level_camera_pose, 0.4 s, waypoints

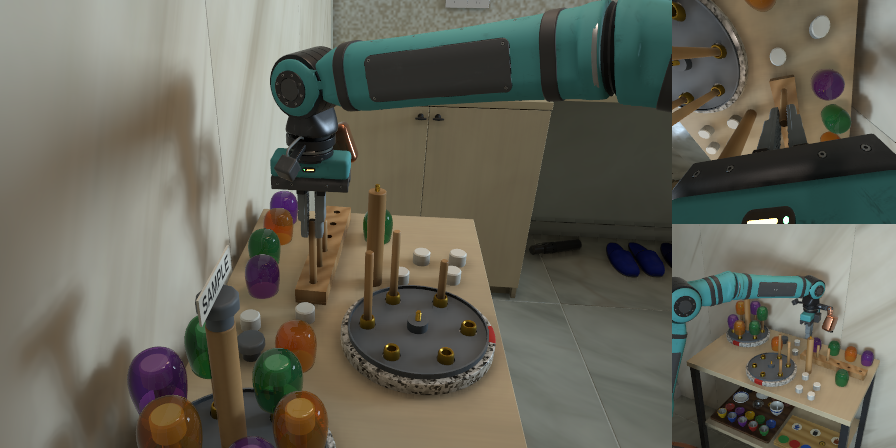R -35 411 749, 0 100 0, -99 0 11, 10. Camera 1316, 0 47 88, 100 0 0
R491603437500600500401500511010

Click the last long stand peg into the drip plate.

R502591432500600500401500511000
